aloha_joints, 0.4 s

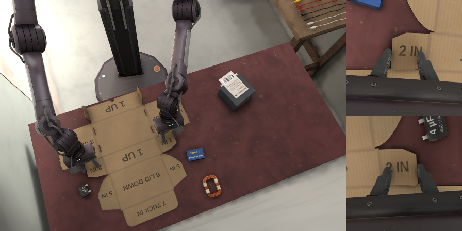R joints 43 11 -27 29 -35 -37 37, 661 -190 853, 32 15 -94, 21 -97 -9, 46. L joints 20 11 -26 64 -18 -56 55, 590 146 852, 35 -2 -94, 20 -97 10, 45. Torso joints 915. Base. Camera 899 67 1975, -33 9 -94, 18 98 3
[0.352, 0.184, -0.453, 1.110, -0.318, -0.984, 0.958, 0.41, 0.745, 0.183, -0.469, 0.508, -0.619, -0.648, 0.645, 0.41, 0.915, 0.000, 0.000, 0.000]

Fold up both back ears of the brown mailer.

[0.355, 0.155, -0.432, 1.202, -0.347, -1.087, 0.977, 0.40, 0.676, 0.215, -0.442, 0.750, -0.721, -0.780, 0.777, 0.40, 0.915, 0.000, 0.000, 0.000]
